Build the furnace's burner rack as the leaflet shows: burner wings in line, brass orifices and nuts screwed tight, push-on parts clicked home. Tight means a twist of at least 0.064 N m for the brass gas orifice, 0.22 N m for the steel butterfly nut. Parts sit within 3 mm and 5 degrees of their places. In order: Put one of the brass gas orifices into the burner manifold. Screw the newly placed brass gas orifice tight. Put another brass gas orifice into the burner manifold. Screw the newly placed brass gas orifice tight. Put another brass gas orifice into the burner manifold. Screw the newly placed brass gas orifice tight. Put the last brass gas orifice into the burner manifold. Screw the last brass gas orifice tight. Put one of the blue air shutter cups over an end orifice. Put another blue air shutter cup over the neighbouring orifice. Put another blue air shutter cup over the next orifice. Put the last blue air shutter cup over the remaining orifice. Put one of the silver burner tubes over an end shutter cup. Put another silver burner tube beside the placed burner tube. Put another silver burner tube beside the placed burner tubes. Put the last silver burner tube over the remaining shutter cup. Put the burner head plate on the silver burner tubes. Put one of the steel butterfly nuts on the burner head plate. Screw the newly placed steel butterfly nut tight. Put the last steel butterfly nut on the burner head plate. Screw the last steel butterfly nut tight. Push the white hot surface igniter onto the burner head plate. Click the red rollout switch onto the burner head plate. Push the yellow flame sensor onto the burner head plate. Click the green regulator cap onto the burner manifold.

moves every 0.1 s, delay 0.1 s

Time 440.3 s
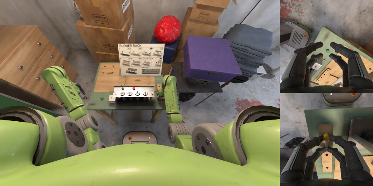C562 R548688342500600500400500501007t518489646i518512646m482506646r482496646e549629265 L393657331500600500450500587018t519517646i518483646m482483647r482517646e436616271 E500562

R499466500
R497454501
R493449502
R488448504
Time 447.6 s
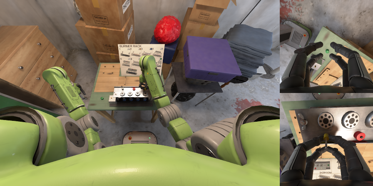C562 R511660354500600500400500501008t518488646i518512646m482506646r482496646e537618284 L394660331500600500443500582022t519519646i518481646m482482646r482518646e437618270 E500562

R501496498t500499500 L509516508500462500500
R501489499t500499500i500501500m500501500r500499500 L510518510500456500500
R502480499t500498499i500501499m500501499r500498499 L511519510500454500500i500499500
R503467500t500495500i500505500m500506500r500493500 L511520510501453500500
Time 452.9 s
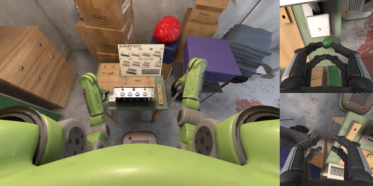C562 R582663351500600500406500466026t518479647i518521647m482521646r482479646e558612279 L427675334500600501488501401017t519516646i518483646m482495641r482505642e447637263 E500562

L510503493499498499500
L504505497e501500497
L501504499e501499499
Le500500500
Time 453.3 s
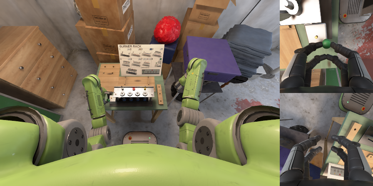C562 R582663351500600500406500466026t518479647i518521647m482521646r482479646e559612278 L430677333500600500490500400017t519516646i518483646m482495641r482505642e448637261 E500562

hold
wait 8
L500499500
L502499502
L503500504
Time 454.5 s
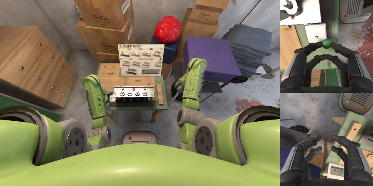C562 R582663351500600500406500466026t518479647i518521647m482521646r482479646e558612278 L430677333501600500490500400017t519516646i518483646m482495641r482505642e448637262 E500562

L503500504
L502500504
L502500504501499500500
L503499504
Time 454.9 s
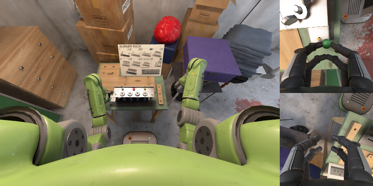C562 R582663351500600500406500466026t518479647i518521647m482521646r482479646e558612278 L432677335501600500491500400017t519516646i518483646m482495641r482505642e448638263 E500562

L503499504
L502500504
L502499504
L503499504
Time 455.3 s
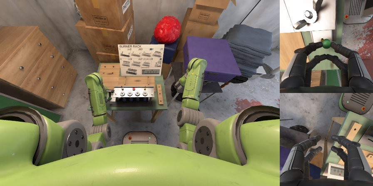C562 R582663351500600500406500466026t518479647i518521647m482521646r482479646e558612278 L433677337500600501491501400017t519516646i518483646m482495641r482505642e447638265 E500562

L503499504
L502500504
L502500503
L502499502
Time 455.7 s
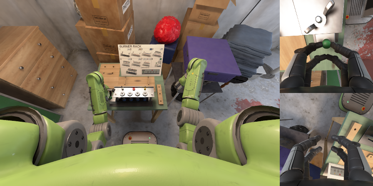C562 R582663351500600500406500466026t518479647i518521647m482521646r482479646e558612278 L434677339500600501491501400017t519516646i518483646m482495641r482505642e447637267 E500562

L500499500
L500501499
L500502499
L500503499
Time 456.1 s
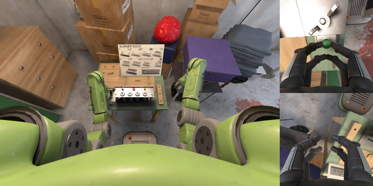C562 R582663351500600500406500466026t518479647i518521647m482521646r482479646e558612278 L434677340501600501491501400017t519516646i518483646m482495641r482505642e447638267 E500562

L499503499
L499503499i501538478m500524485r500476485
L500503499
L500502499
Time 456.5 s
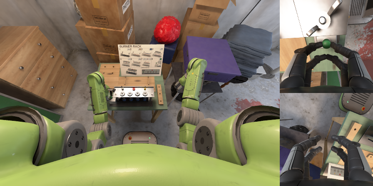C562 R582663351500600500406500466026t518479647i518521647m482521646r482479646e558612278 L434679340501600501491501400017t519516646i518483646m482495641r482505642e447638267 E500562

L500502499
L500503499
L500503499
L500502499
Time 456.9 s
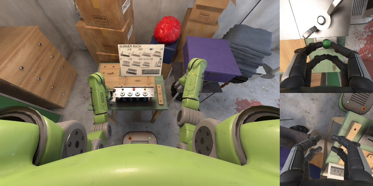C562 R582663351500600500406500466026t518479647i518521647m482521646r482479646e558612278 L434681340500600501491501400017t519516646i518483646m482495641r482505642e448639266 E500562

L500503499
L500504499
L500505499
L500506499
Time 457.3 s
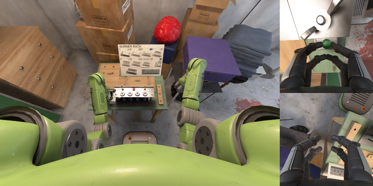C562 R582663351500600500406500466026t518479647i518521647m482521646r482479646e558612279 L434681340501600501491501400017t519516646i518484646m482495641r482505642e447639267 E500562

L500507499
L500500500
hold
L500501499
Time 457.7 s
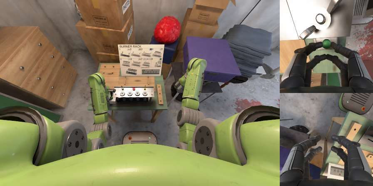C562 R582663351500600500406500466026t518479647i518521647m482521646r482479646e558612279 L434681341501600501491501400017t519516646i518484646m482495641r482505642e447639267 E500562

hold
hold
hold
L500499499
L500498499
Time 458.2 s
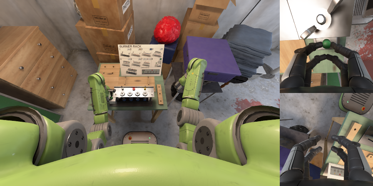C562 R582663351500600500406500466026t518479647i518521647m482521646r482479646e558612279 L434681340501600501491501400017t519516646i518484646m482495641r482505642e448639267 E500562

hold
hold
L500497499
hold
hold
L500497499500500500500
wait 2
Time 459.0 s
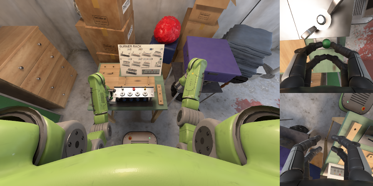C562 R582663351500600500406500466026t518479647i518521647m482521646r482479646e559612278 L434681340500600500491500400017t519516646i518483646m482495641r482505642e448639266 E500562

L500499499
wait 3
L500499499
hold
Lm500523485r500477485
Lm500522485r500478485
hold
hold
Lt499474486m500521485r500479485
Lm500520485r500480485
Lt500478490i500532483m500515489r500485489
L500498499t500491497i500513495m500503497r500497497
L500497499t501500500i500500501m500494501r500506501
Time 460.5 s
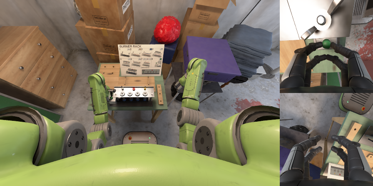C562 R582663351500600500406500466026t518479647i518521647m482521646r482479646e558612278 L434681340500600501491501400017t518516646i518483646m482495640r482505640e448639266 E500562

L500497499t500501500i500499500m500493502r500507502
Lt500501499i500499499
Lt500501499i500499499m500496501
Lt500504499i500496499m500494501r500506501
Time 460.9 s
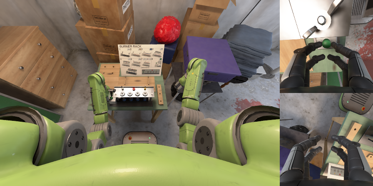C562 R582663351500600500406500466026t518479647i518521647m482521646r482479646e558612278 L434680340500600501491501400023t519519646i518481647m482488641r482512641e448639267 E500562

Lt500511501i500489500m500485504r500515504
Lt500510501i500490500m500484504r500516504
Lm500487503r500513503
hold
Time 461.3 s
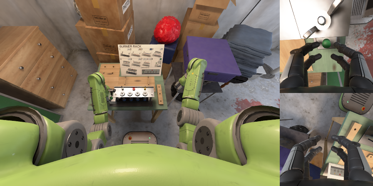C562 R582663351500600500406500466026t518479647i518521647m482521646r482479646e558612278 L434680340500600500491501400042t519529647i518471646m482474645r482526645e448639267 E500562

Lm500497501r500503501
hold
hold
L500498499
L500493499
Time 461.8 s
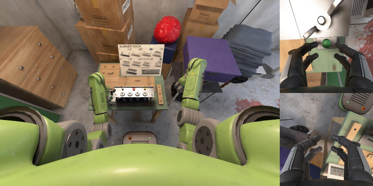C562 R582663351500600500406500466026t518479647i518521647m482521646r482479646e558612278 L434680340500600500491500400044t519530647i518470646m482469646r482531647e448638267 E500562

L498486499m500501500r500499500
L490478498
L479472497
L468472497
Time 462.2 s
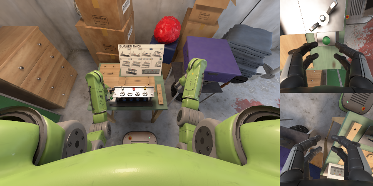C562 R582663351500600500406500466026t518479647i518521647m482521646r482479646e558612278 L431673340500600501491501400045t519530647i518470646m482470646r482530647e446635268 E500562

L461475496
L462479495499500501500
L466482496
L475487497
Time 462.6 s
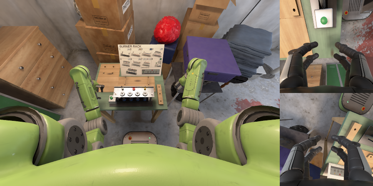C562 R582663351500600500406500466026t518479647i518521647m482521646r482479646e559612278 L415662338500600500491500400045t519530647i518470646m482470646r482530647e442627272 E500562

L483491498
L490494498
L495496498
L498498498
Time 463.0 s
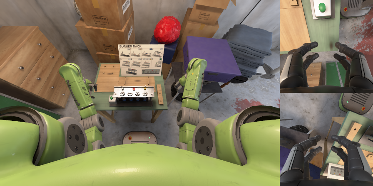C562 R582663351500600500406500466026t518479647i518521647m482521646r482479646e559612278 L408659338500600500491500400045t519530647i518470646m482470646r482530647e440624273 E500562

hold
hold
hold
hold
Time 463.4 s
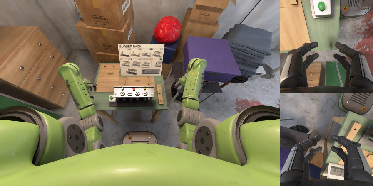C562 R582663351500600500406500466026t518479647i518521647m482521646r482479646e559612278 L408659338500600500491500400045t519530647i518470646m482470646r482530647e440624273 E500562

hold
hold
hold
hold
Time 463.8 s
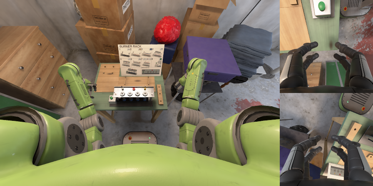C562 R582663351500600500406500466026t518479647i518521647m482521646r482479646e559612278 L408659338500600500491500400045t519530647i518470646m482470646r482530647e440624273 E500562

done
